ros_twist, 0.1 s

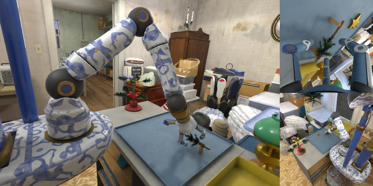R 552 -183 70, 58 0 -81, 81 1 58, 76, tips 0 -46 147, 40 23 147, -39 23 147. Base. Camera 0 -496 456, 57 77 -29, 81 -58 5

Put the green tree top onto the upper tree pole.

twist: {linear: {x: 0.032, y: -0.005, z: -0.046}, angular: {x: 0.00, y: 0.00, z: 0.00}}
gripper: {position: 0.076}
thumb: {thumb_x: 0.000, thumb_y: 0.000, thumb_z: 0.000}
index: {index_x: 0.000, index_y: 0.000, index_z: 0.000}
middle: {middle_x: 0.000, middle_y: 0.000, middle_z: 0.000}
cmd_vel: {linear: {x: 0.000, y: 0.000}, angular: {z: 0.00}}
